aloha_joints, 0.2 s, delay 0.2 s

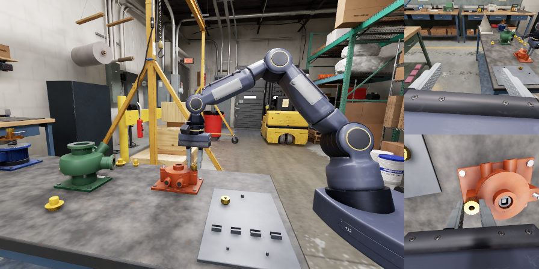R joints 20 32 0 78 -21 64 -70, 506 -414 915, 0 0 -100, 85 -52 0, 27. L joints 40 -38 -16 124 56 79 75, 274 298 1201, 84 -48 -24, -51 -86 -7, 110. Torso joints 478. Base. Camera 682 234 1145, -30 -94 -17, -95 30 2
[0.701, -0.671, -0.281, 2.166, 0.975, 1.387, 1.305, 1.00, 0.354, 0.563, 0.008, 1.367, -0.372, 1.112, -1.222, 0.24, 0.478, 0.000, 0.000, 0.000]

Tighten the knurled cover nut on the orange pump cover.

[0.701, -0.671, -0.282, 2.166, 0.975, 1.387, 1.305, 1.00, 0.231, 0.570, -0.180, 1.366, -0.259, 1.092, -0.390, 0.16, 0.479, 0.000, 0.000, 0.000]
